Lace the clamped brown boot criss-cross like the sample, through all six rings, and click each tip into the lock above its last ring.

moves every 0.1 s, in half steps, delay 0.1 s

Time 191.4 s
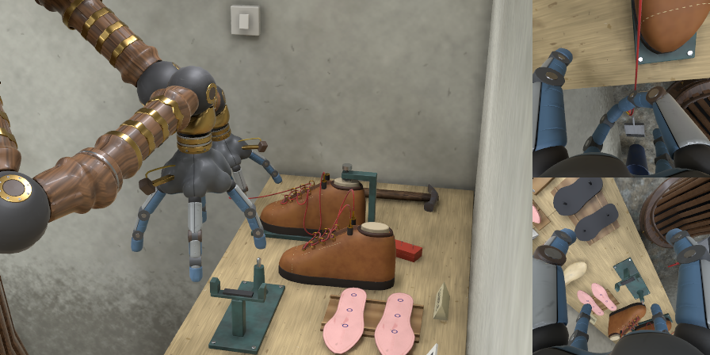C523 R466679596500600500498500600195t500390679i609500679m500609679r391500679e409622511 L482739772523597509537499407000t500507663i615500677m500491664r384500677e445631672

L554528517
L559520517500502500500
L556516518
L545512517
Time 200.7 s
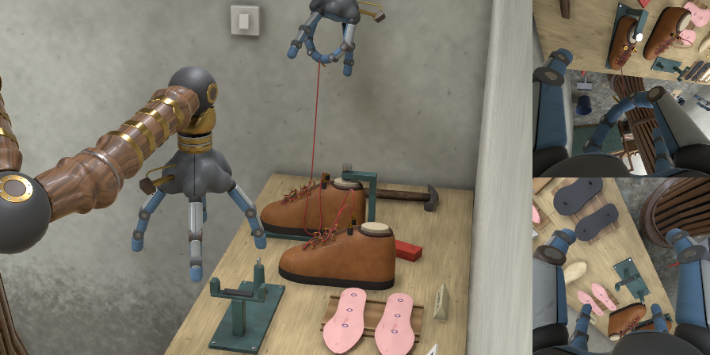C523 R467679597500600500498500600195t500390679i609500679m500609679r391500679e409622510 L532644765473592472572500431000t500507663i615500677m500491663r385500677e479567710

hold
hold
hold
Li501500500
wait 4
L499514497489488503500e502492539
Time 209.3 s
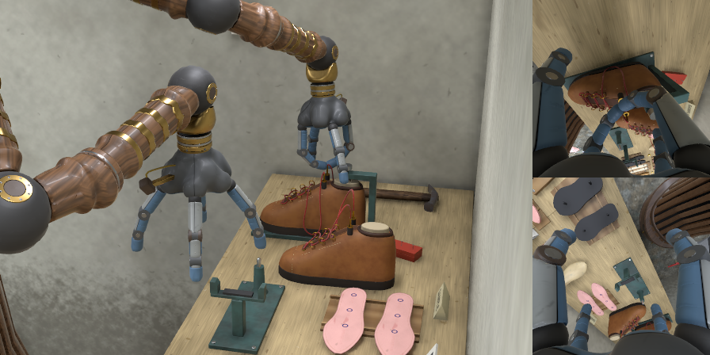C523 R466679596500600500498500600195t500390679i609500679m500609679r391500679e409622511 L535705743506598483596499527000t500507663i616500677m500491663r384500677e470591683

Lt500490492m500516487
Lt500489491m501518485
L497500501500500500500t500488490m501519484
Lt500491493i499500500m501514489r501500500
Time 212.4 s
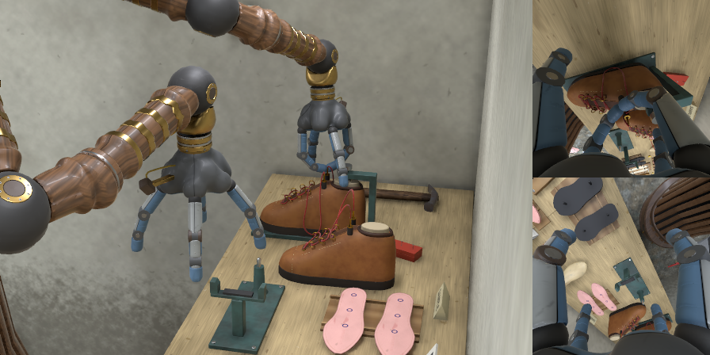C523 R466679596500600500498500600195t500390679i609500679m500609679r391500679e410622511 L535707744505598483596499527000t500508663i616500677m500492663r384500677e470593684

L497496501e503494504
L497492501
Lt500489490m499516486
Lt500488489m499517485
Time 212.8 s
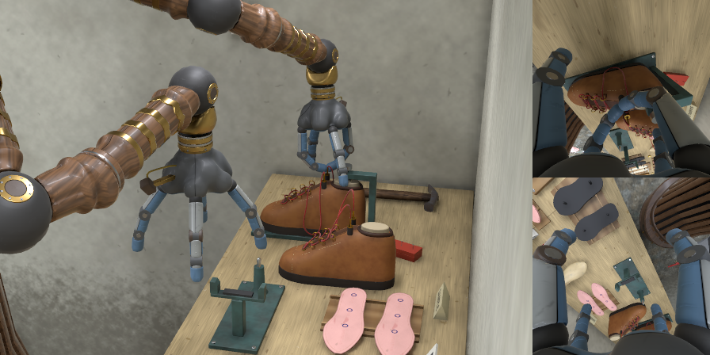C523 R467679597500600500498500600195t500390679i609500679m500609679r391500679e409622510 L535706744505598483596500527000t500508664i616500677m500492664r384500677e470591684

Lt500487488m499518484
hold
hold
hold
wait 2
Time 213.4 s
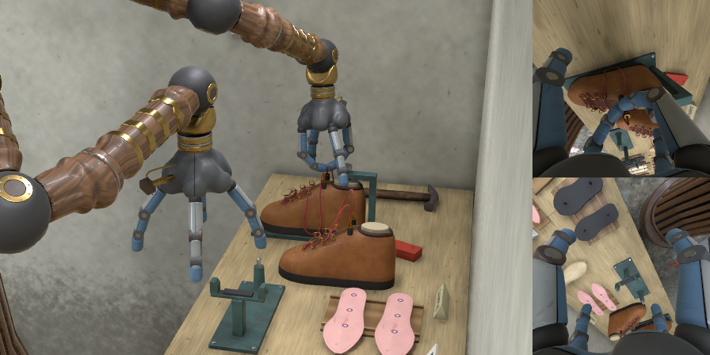C523 R467679597500600500498500600195t500390679i609500679m500609679r391500679e409622510 L535706744505598483596500527000t500508664i616500677m500492664r384500677e470591684

hold
Lt500489491m499515488
Lt500496497m500506496
Lt500501500m500499500
Lt500502500
Lt500503500m500498500
Lt500503500m500497500
Lt500505500i504500498m500494500r496500498
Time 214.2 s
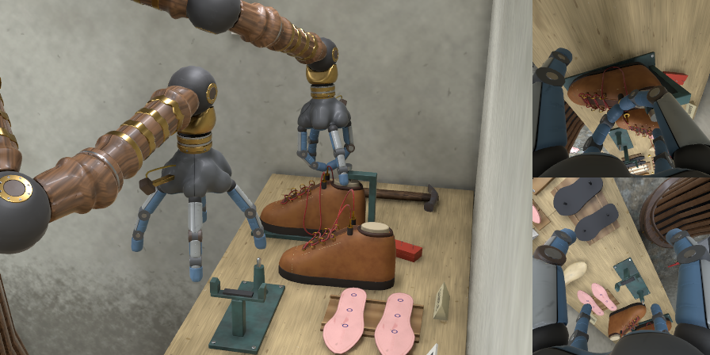C523 R466679596500600500498500600195t500390679i609500679m500609679r391500679e409622510 L535706743505598483596499527000t500510664i616500677m500490664r384500677e470591684

Lt500506499i516500491m500493499r483500491
Li520500489r483500491
Li520500488r483500490
L497498501i515500489m500499500r488500491
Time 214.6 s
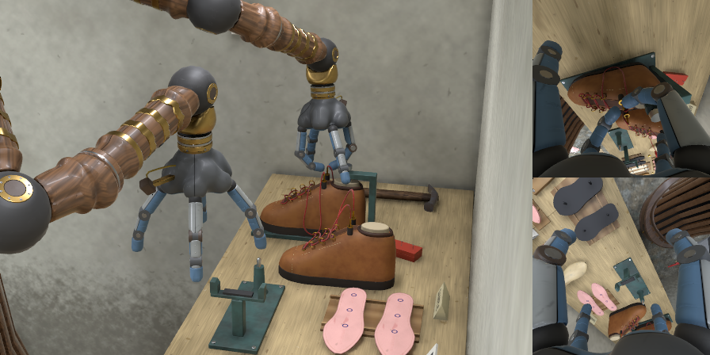C523 R467679597500600500498500600195t500390679i609500679m500609679r391500679e409622510 L535706744505598483596500527012t500516663i635500667m500484663r367500669e470591684

Li510500492r491500493
L498496504r492500493
L496486507r493500494
L495472509i504500496
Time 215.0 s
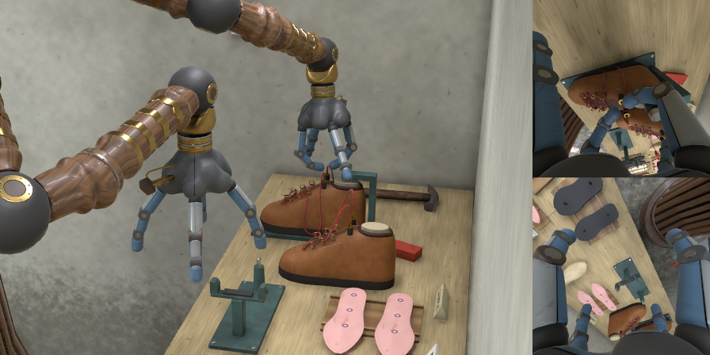C523 R467679597500600500498500600195t500390679i609500679m500609679r391500679e409622510 L535705744505598483596500528013t500516663i644500660m500484663r357500660e470590683

L495464509500502500500i502500498
L494462508
L492460507502506501500i504500497r499500499
L492458507502510501500
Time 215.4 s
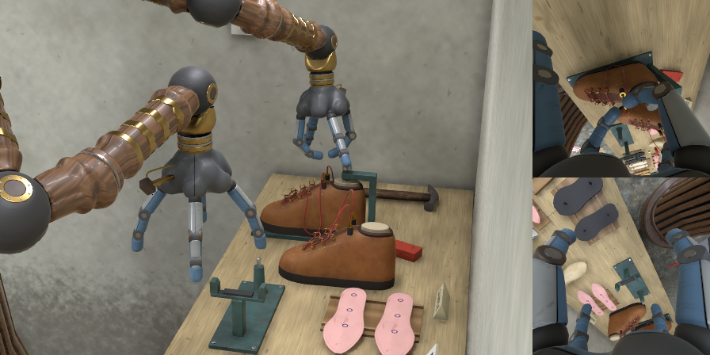C523 R466679597500600500498500600195t500390679i609500679m500609679r391500679e409622510 L534696745505599484597499525013t500516663i644500660m500484663r355500658e471586681

L495472506502508501500i502500498e504486502
L496490503
hold
hold
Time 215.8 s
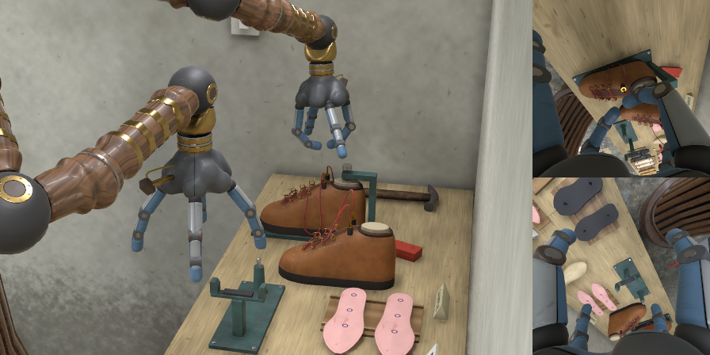C523 R467679597500600500498500600195t500390679i609500679m500609679r391500679e409622510 L533693746504599485598499522013t500516663i646500658m500484663r354500657e471584681

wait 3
L498500504
hold
hold
L496498503
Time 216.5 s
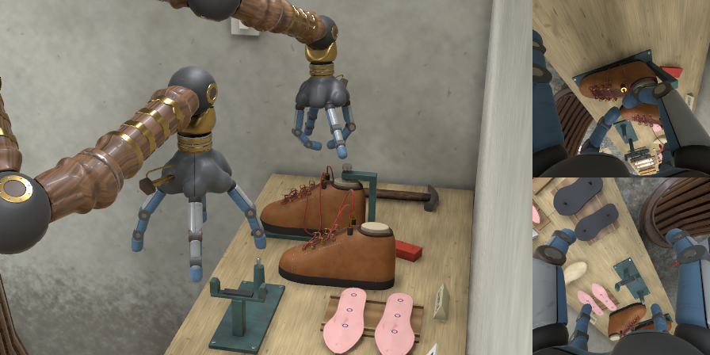C523 R466679597500600500498500600195t500390679i609500679m500609679r391500679e409622510 L534693746504599485598500522013t500516663i646500658m500484663r354500657e471584681

hold
L490498502500508500500
L478496504504522500500
L469492507509530500500
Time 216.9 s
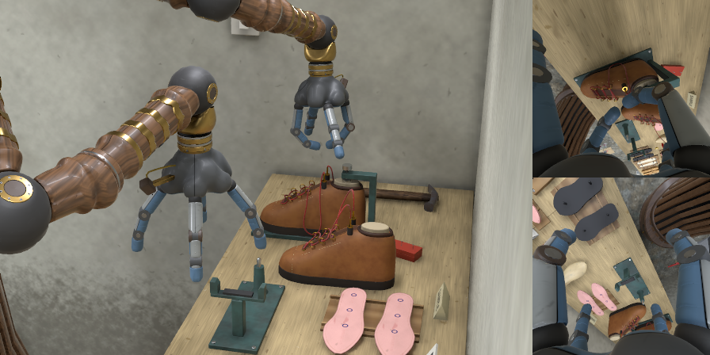C523 R467679597500600500498500600195t500390679i609500679m500609679r391500679e409622510 L531693746503599486599499514013t500516663i646500658m500484663r354500657e470585679

L467490507510532498500
L468492506510534498500
L465494507509534500500e489508478
L465494507509534500500e489506478
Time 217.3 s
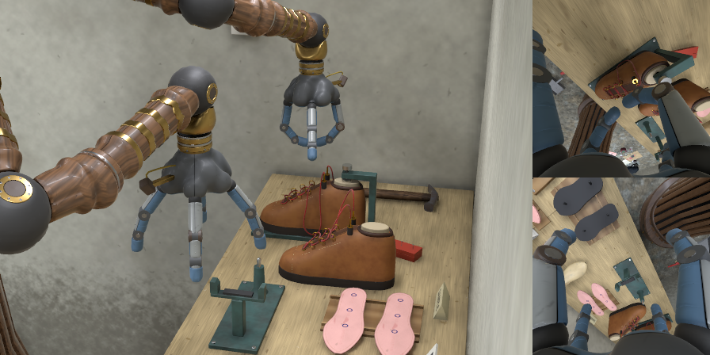C523 R466679596500600500498500600195t500390679i609500679m500609679r391500679e409622510 L524691748501600493599498487013t500516663i646500658m500484663r354500657e467586672

L467492507509534500500e484512474
L466494505509534500500e484512474
L466496505508532497500
L467498503506532497500
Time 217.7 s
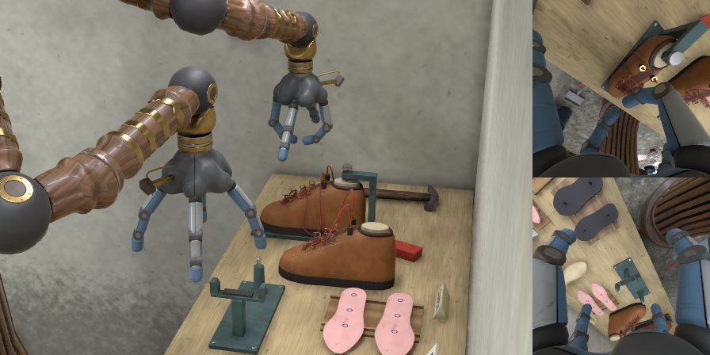C523 R467679597500600500498500600195t500390679i609500679m500609679r391500679e410622511 L517690749501600499592499462013t500516663i646500658m500484663r354500657e463588665

L468504501507534495500
L466508500507534495500
L467510499505532494500
L468508497506532492500
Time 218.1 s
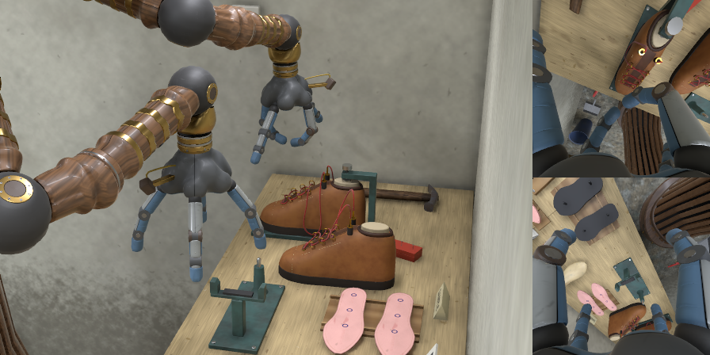C523 R466679596500600500498500600195t500390679i609500679m500609679r391500679e410622511 L510691748506600504579497439013t500516663i646500658m500484663r354500657e457592659

L467508499506532492500e476522476
L467510499505534494500e479520480
L467510499505534494500
L467510499505532494500
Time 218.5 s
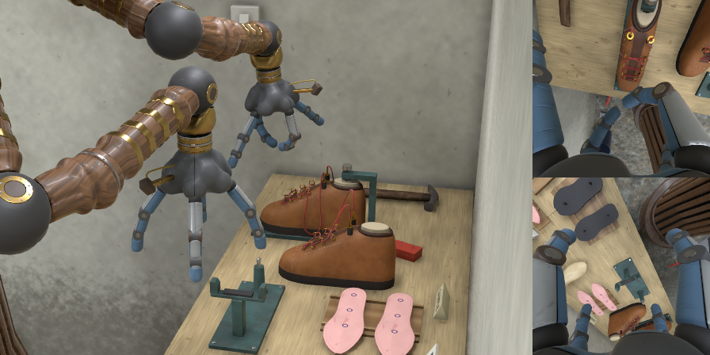C523 R466679596500600500498500600195t500390679i609500679m500609679r391500679e410622511 L504693748513599506560497420013t500516663i646500658m500484663r354500657e451597653

L467510499504532493500
L467510499504534493500
L467510499505534494500
L467510499506532492500
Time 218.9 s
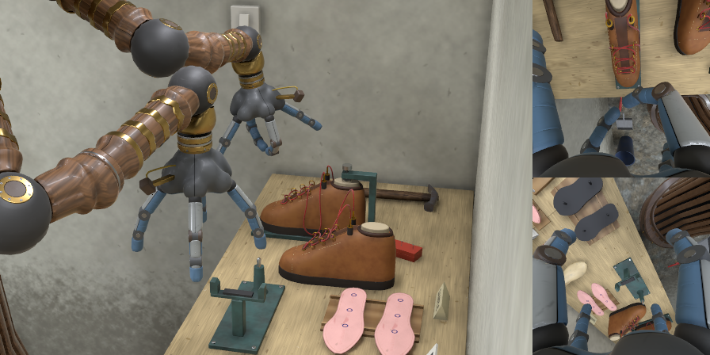C523 R466679597500600500498500600195t500390679i609500679m500609679r391500679e410622511 L497696747520598506537498407013t500516663i646500658m500484663r354500657e445605649

L467510499505532491500
L473506500503526495500
L487502500501514498500
hold
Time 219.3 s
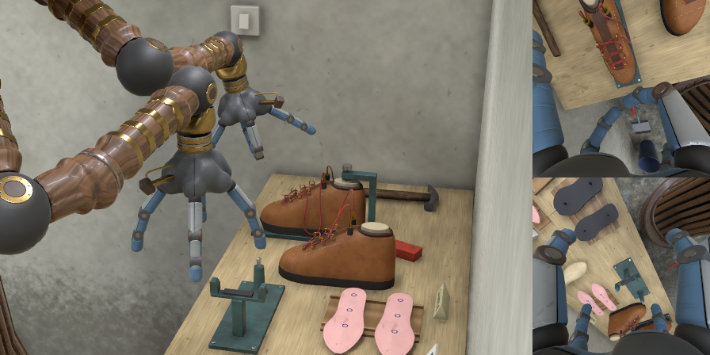C523 R466678596500600500498500600195t500390679i609500679m500609679r391500679e410622511 L492697746525597505518500402013t500516663i646500658m500484663r354500657e439612647

hold
L499500502
hold
hold
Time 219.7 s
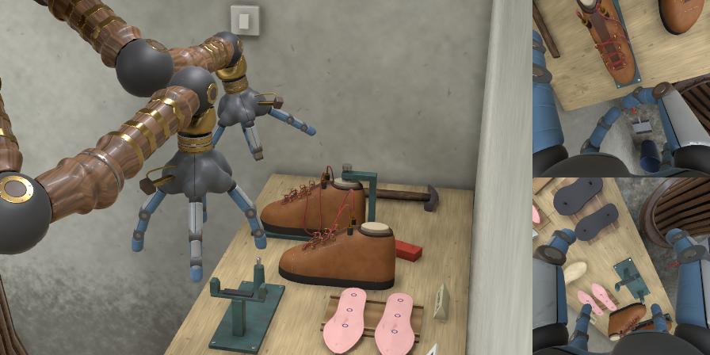C523 R467679597500600500498500600195t500390679i609500679m500609679r391500679e410622511 L492697746525597504519500402013t500516663i646500658m500484663r354500657e439612647

hold
hold
hold
hold
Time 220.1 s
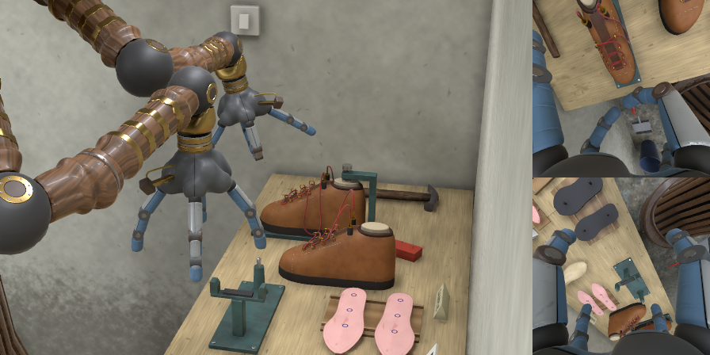C523 R466679597500600500498500600195t500390679i609500679m500609679r391500679e410622511 L492697746525597504519500402013t500516663i646500658m500484663r354500657e439612647

hold
hold
hold
hold
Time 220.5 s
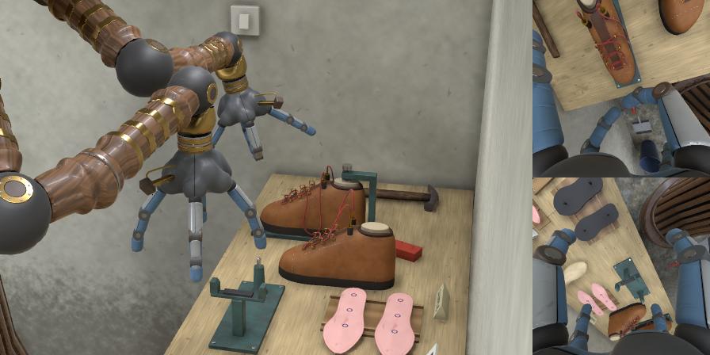C523 R466679597500600500498500600195t500390679i609500679m500609679r391500679e410622511 L492697746525597504519500402013t500516663i646500658m500484663r354500657e439612647

done
